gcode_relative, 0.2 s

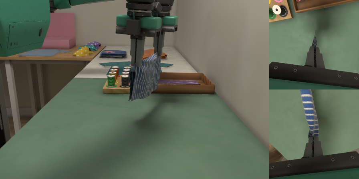R 559 -175 191, -5 2 -100, 97 -23 -5, 2. L 604 18 191, -3 6 -100, 98 -22 -4, 2. Base. Camera 664 -848 321, -15 94 -29, 99 16 1

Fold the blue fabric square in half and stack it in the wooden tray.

T1 G91 G1 X29.8 Y4.2 Z-2.8 A-0.8 B-2.7 C4.1 S0.0
T2 G91 G1 X16.6 Y6.8 Z-3.4 A-1.1 B-2.5 C3.8 S0.0
